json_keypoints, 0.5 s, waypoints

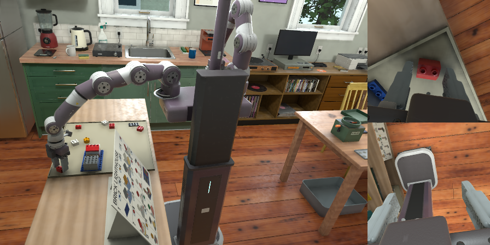R 303 -171 303, 0 0 -100, 0 -100 0, 94. L -51 713 29, 0 0 -100, 67 74 0, 47. Base. Camera -1125 496 866, 82 -28 -50, -28 -96 8
{"right": {"points": [302.7, -171.2, 423.5, 302.6, -114.3, 303.4, 302.6, -228.3, 303.5]}, "left": {"points": [-50.8, 712.8, 148.6, -28.5, 737.8, 28.7, -73.1, 688.5, 28.5]}, "base": [0.0, 0.0, 0.000]}

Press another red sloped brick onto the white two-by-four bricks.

{"right": {"points": [302.7, -171.2, 423.4, 302.5, -114.4, 303.3, 302.5, -228.4, 303.5]}, "left": {"points": [-50.9, 712.5, 145.5, -42.0, 723.0, 25.5, -59.8, 703.3, 25.4]}, "base": [0.1, 0.1, 0.000]}
